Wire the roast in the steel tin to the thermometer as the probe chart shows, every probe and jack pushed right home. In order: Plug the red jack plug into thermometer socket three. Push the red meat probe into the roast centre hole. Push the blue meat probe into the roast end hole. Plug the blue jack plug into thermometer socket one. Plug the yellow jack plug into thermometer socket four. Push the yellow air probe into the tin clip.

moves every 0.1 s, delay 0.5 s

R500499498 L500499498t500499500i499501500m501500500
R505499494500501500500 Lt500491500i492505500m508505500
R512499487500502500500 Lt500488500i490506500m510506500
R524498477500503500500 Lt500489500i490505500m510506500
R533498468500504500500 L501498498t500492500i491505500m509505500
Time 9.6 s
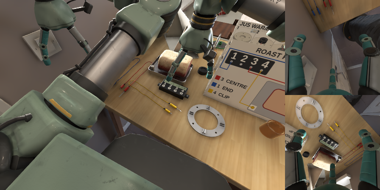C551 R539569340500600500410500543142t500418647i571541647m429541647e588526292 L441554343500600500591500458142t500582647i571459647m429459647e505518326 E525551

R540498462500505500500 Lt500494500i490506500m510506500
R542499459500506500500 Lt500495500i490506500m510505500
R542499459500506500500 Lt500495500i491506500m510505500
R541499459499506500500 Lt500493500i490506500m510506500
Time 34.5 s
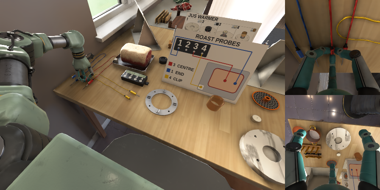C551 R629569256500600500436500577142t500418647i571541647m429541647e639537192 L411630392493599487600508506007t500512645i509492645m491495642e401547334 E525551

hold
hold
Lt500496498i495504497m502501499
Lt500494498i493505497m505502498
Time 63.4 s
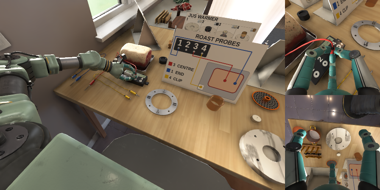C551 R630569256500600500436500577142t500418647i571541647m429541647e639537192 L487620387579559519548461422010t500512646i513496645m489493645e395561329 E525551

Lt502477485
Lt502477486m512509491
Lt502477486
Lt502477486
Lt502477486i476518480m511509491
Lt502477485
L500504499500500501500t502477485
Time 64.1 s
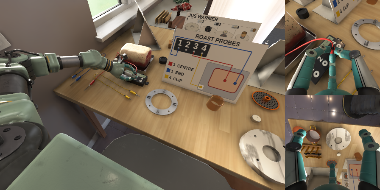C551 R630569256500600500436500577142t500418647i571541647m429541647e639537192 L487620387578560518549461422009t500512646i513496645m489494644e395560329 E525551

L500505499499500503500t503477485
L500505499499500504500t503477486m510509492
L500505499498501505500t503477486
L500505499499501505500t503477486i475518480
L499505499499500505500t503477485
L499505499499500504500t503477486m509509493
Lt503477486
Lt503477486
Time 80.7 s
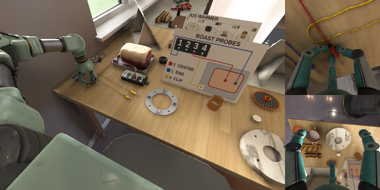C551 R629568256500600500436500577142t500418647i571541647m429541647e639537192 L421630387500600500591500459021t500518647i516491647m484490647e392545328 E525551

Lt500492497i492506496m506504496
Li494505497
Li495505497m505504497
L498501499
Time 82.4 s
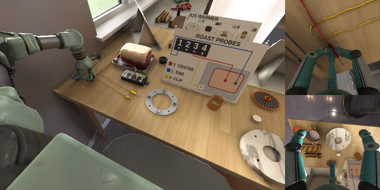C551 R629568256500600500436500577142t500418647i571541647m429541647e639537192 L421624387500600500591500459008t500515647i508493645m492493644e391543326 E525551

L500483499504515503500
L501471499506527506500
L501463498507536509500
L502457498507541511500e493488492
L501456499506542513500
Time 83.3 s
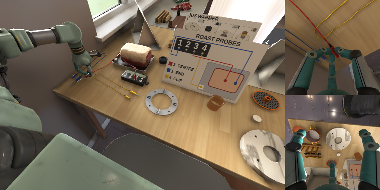C551 R629568256500600500436500577142t500418647i571541647m429541647e639537192 L421611387492599511564514425008t500515647i508493645m492493644e387540322 E525551

L501457498501540520500
L501457498500539522500
L502457499499538523500
L502457499498537524500
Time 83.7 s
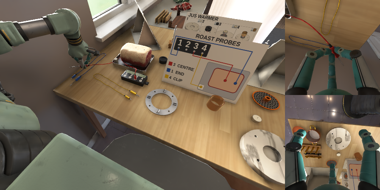C551 R630568256500600500436500577142t500418647i571541647m429541647e639537192 L421595387482595524512527404008t500515647i508493645m492493644e385537320 E525551

L501457499497537526500e505485502
L501457499496536527500
L501458498495535528500
L501459498494533529500
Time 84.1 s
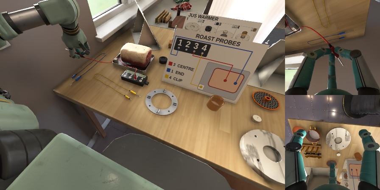C551 R630568256500600500436500577142t500418647i571541647m429541647e639537192 L421579388472589537456523413008t500515647i508493645m492493644e385534319 E525551

L502463500494532531500
L502467502493531532500
L503474503492530533500
L504478504491529533500
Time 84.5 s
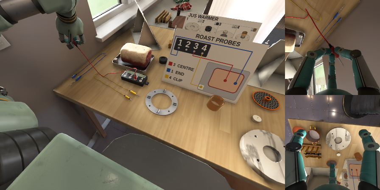C551 R629568256500600500436500577142t500418647i571541647m429541647e639537192 L421563388464580548418497443008t500515647i508493645m492493644e386529319 E525551

L505484505491527534500
L505488506490525535500
L506493507489524536500
L506497508489523537500
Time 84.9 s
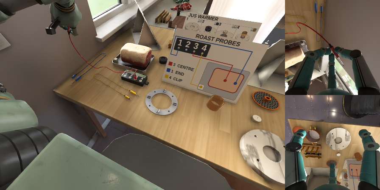C551 R629568256500600500436500577142t500418647i571541647m429541647e639537192 L422551389456568559411458482008t500515647i508493645m492493644e388526321 E525551

L506501508488521538500
L506504508488520538500
L507508507487518539500
L506512507487516540500
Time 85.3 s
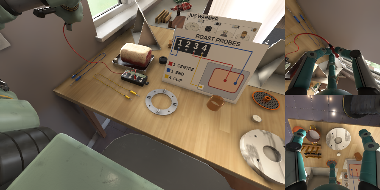C551 R629568256500600500436500577142t500418647i571541647m429541647e639537192 L424546392449555567438423516008t500515647i508493645m492493644e391526323 E525551

L505516507486514540500
L505519507486513540500
L505523506485511541500e510508510
L504527505485510542500
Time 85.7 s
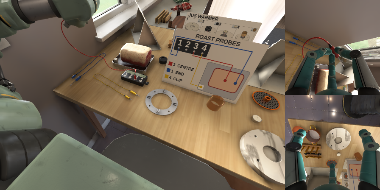C551 R629568256500600500436500577142t500418647i571541647m429541647e639537192 L426547396445539573489409540008t500515647i508493645m492493644e394529327 E525551

L504531505485508542500
L503534505485506541500
L503533504486504538500
L503529503488502534500
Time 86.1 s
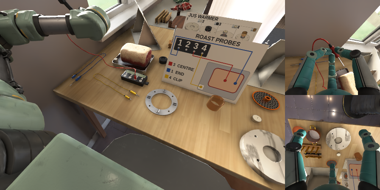C551 R629568256500600500436500577142t500418647i571541647m429541647e639537192 L428554399441523578542426553008t500515647i508493645m492493644e397533330 E525551

L502522502491501527500
L502515501493500519500
L500508500496500511500
L500504499498500506500
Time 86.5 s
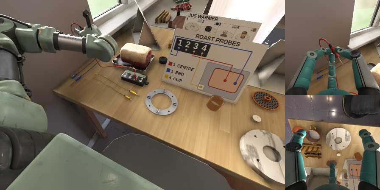C551 R629568256500600500436500577142t500418647i571541647m429541647e639537192 L430566401440506580575470559008t500515647i508493645m492493644e402538334 E525551

hold
hold
hold
hold
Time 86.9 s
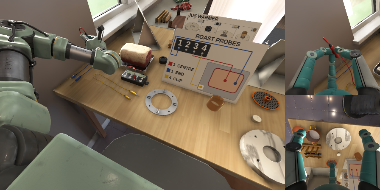C551 R629568256500600500436500577142t500418647i571541647m429541647e639537191 L431572402440497580580498560008t500515647i507493645m492493644e406541337 E525551

hold
B500501498
B499507489
B498516476
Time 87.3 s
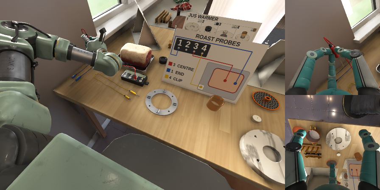C551 R629568256500600500436500577142t500418647i571541647m429541647e639537191 L431573402440496580580500560008t500515647i507493645m492493644e406541337 E525551

B498525461
B498533449
B497540438
L498500501 B497545431
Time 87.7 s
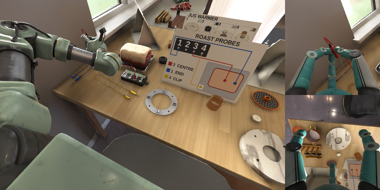C551 R629569256500600500436500577142t500418647i571541647m429541647e638537192 L430573402440496580580500560008t500515647i507493645m492493644e406541337 E525551

B498547426
B498548425
B497547427
B497543432
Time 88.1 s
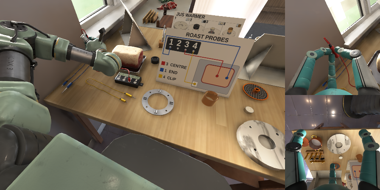C551 R629568256500600500436500577142t500418647i571541647m429541647e638537192 L430573402440496580580500560008t500515647i507493645m492493644e405541338 E525551

B498538440
B498532451
B498524464
B499514478
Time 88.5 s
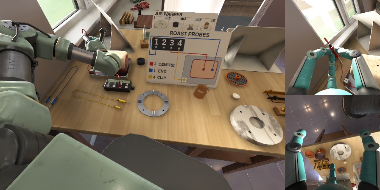C551 R630568256500600500436500577142t500418647i571541647m429541647e639537192 L431573403440496580580500560008t500515647i507493645m492493644e407541338 E525551

hold
hold
hold
hold
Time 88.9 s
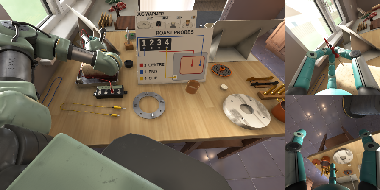C551 R630568256500600500436500577142t500418647i571541647m429541647e640537191 L431573402440497580580500560008t500515647i507493645m492493644e408541337 E525551

hold
hold
hold
hold
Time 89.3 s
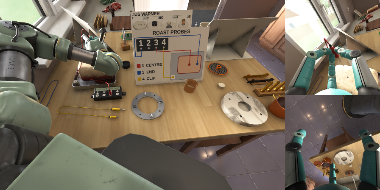C551 R630569256500600500436500577142t500418647i571541647m429541647e638537191 L431573402440496580580500560008t500515647i507493645m492493644e406541338 E525551

hold
L495516496500499500500e500514501
L490532493500498500500e498525499
L488533493
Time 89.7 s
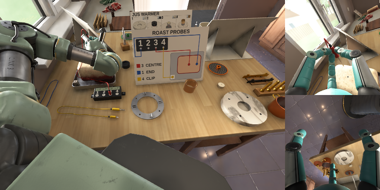C551 R629568256500600500436500577142t500418647i571541647m429541647e639537191 L431573402440497580580500560008t500515647i507493645m492493644e407541337 E525551

L493519496500499500500
L497507498
hold
hold
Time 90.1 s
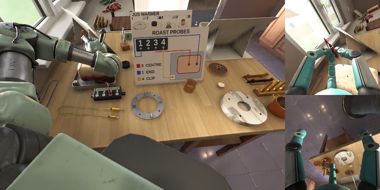C551 R629569256500600500436500577142t500418647i571541647m429541647e638537192 L429578401439497579579500561008t500515647i507493645m492493644e406546337 E525551

hold
hold
L502501498
L504503498
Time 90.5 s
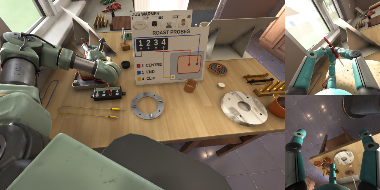C551 R629568256500600500436500577142t500418647i571541647m429541647e639537191 L427584401438497579579500562008t500515647i507493645m492493644e406549337 E525551

L506506498
L505507497
L503507497
L500505498
L499504500
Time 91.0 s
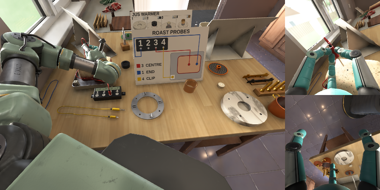C551 R629568256500600500436500577142t500418647i571541647m429541647e639537192 L428584400439497579579500561008t500515647i507493645m492493644e406550337 E525551

L498504500
L499504499
L499503498
hold
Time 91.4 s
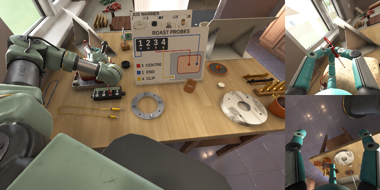C551 R629568256500600500436500577142t500418647i571541647m429541647e639537191 L430587400439497579579500562008t500515647i507493645m492493644e408552338 E525551

L500500499
hold
hold
hold
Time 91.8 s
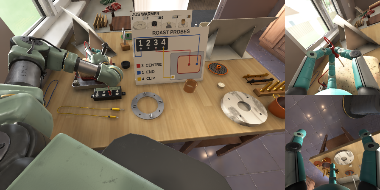C551 R629568256500600500436500577142t500418647i571541647m429541647e639537191 L429589400439497579579500562008t500515647i507493645m492493644e408553338 E525551

hold
hold
L499499498
L498499498
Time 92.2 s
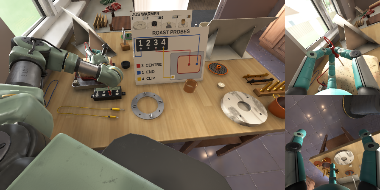C551 R629568256500600500436500577142t500418647i571541647m429541647e639537191 L429590400439497579579500561008t500515647i508493645m492493644e409553339 E525551

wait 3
L500501499t500491496i495506496m505505497
L500504499t500482490i484512488m515511489
L500506498t500473483i474518477m526517478
L499506498t500472481i473519474m527519475
L499503499498500498500t500481488i481515483m519515484
